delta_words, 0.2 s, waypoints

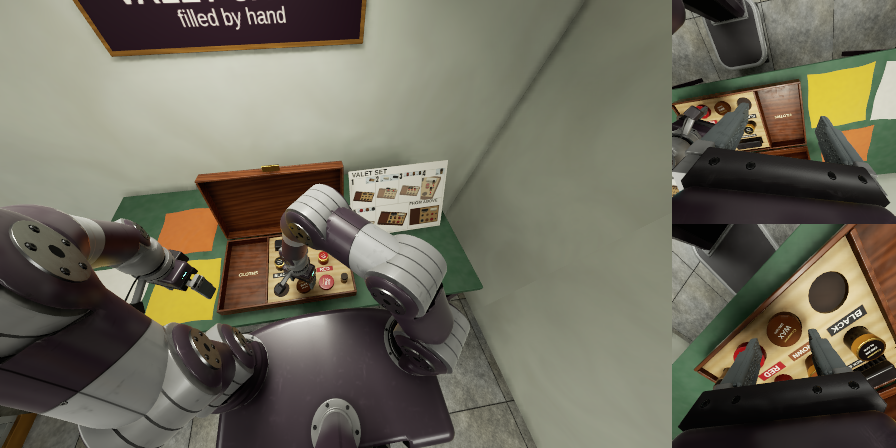R -117 776 295, 0 100 1, -93 0 37, 66. L -360 547 189, -1 100 1, -98 -1 21, 94. Base. Head -8 55. Camera 1671, 0 82 57, 100 0 0

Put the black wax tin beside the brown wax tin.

R right 75 up 34 away 47 tipaway 0 open 5 L right 0 B499501500
